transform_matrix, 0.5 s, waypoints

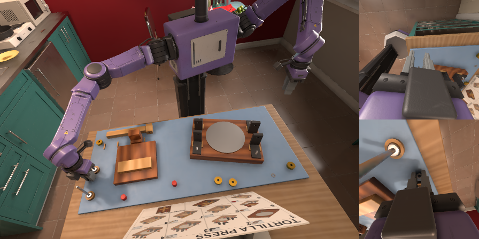R 390 -721 22, 0 0 -100, -53 -85 0, 14. L 457 219 152, 1 0 -100, 85 -52 0, 26. Base. Camera 844 -440 709, -62 21 -76, 41 91 -9
right matrix: 0.846 -0.534 -0.001 0.390 -0.534 -0.846 -0.002 -0.721 0.001 0.002 -1.000 0.022; gripper: 0.014
left matrix: 0.520 0.854 0.005 0.457 0.854 -0.520 0.000 0.219 0.002 0.005 -1.000 0.152; gripper: 0.026
base: 0.000 0.000 0.000

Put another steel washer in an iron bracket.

right matrix: 0.961 -0.277 0.002 0.402 -0.277 -0.961 -0.002 -0.668 0.003 0.001 -1.000 0.080; gripper: 0.000
left matrix: 0.520 0.854 0.005 0.458 0.854 -0.520 0.000 0.219 0.003 0.004 -1.000 0.152
